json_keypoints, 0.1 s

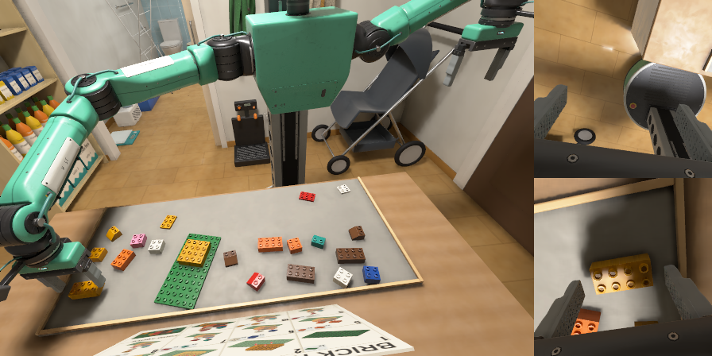R 606 -665 47, 1 0 -100, -8 -100 0, 82. L 398 368 320, 0 0 -100, 0 -100 0, 110. Base. Camera 954 -251 567, -76 9 -65, 17 98 -7
{"right": {"points": [604.3, -665.2, 167.4, 609.5, -613.7, 47.6, 601.8, -715.8, 47.1]}, "left": {"points": [397.8, 368.5, 440.2, 397.6, 303.5, 320.2, 397.6, 433.5, 320.1]}, "base": [0.0, 0.0, 0.000]}

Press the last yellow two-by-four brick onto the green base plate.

{"right": {"points": [604.5, -665.1, 152.0, 609.7, -613.7, 32.2, 602.1, -715.7, 31.7]}, "left": {"points": [398.0, 368.5, 440.1, 397.8, 303.5, 320.1, 397.8, 433.5, 320.0]}}
